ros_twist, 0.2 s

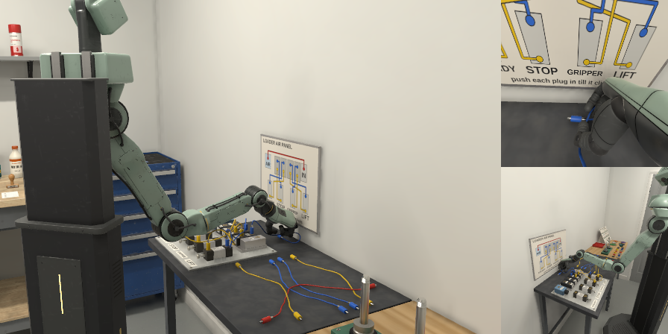R 635 -423 18, 44 19 -87, 39 -92 -1, 12, tips 22 34 128, 23 78 131, 7 52 89, -14 49 80. Base. Camera -1187 -768 651, 95 24 -19, 25 -97 0

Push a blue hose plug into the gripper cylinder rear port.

twist: {linear: {x: 0.002, y: 0.000, z: -0.037}, angular: {x: 0.00, y: 0.00, z: 0.00}}
gripper: {position: 0.012}
thumb: {thumb_x: 0.000, thumb_y: 0.000, thumb_z: 0.000}
index: {index_x: 0.000, index_y: 0.000, index_z: 0.000}
middle: {middle_x: 0.000, middle_y: 0.000, middle_z: 0.000}
ring: {ring_x: 0.000, ring_y: 0.000, ring_z: 0.000}
cmd_vel: {linear: {x: 0.000, y: 0.000}, angular: {z: 0.00}}
